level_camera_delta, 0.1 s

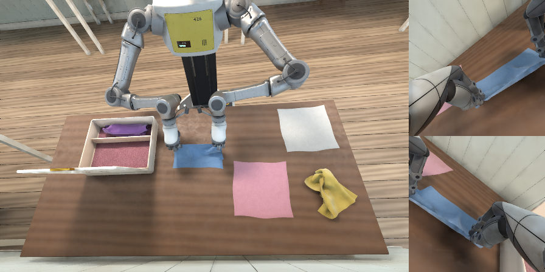R -214 932 408, 1 100 1, 1 1 -100, 0, tips 17 43 135, 27 53 135, 7 54 136, -12 51 132. L -19 932 411, 0 100 0, -1 0 100, 0, tips 18 -45 135, 27 -54 136, 6 -55 136, -11 -51 132. Base. Camera 999, -8 89 44, 100 9 0

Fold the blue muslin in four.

R500514516500500500500t503523491i495487494m499491495r500501500 L500513516500500500500t502477490i494514494m499507497r500499500 B500500500
